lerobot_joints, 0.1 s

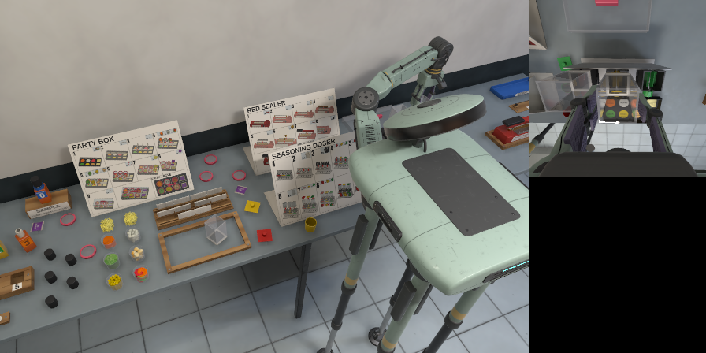R joints 10 113 78 70 -108 -109 -86, 604 -423 1058, 1 1 -100, 0 -100 -1, 55. Torso joints 610. Base. Camera -503 708 2107, 64 -25 -72, -36 -93 0
{"j1.pos": 10.0, "j2.pos": 113.4, "j3.pos": 77.8, "j4.pos": 69.8, "j5.pos": -108.4, "j6.pos": -108.9, "j7.pos": -85.6, "grip.pos": 46, "t1.pos": 610.0, "forward.pos": 0.0, "left.pos": 0.0, "turn_left.pos": 0.0}

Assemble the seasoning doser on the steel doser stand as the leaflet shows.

{"j1.pos": 9.8, "j2.pos": 113.3, "j3.pos": 78.0, "j4.pos": 69.8, "j5.pos": -108.6, "j6.pos": -108.8, "j7.pos": -85.4, "grip.pos": 44, "t1.pos": 609.4, "forward.pos": 0.0, "left.pos": 0.1, "turn_left.pos": 0.0}
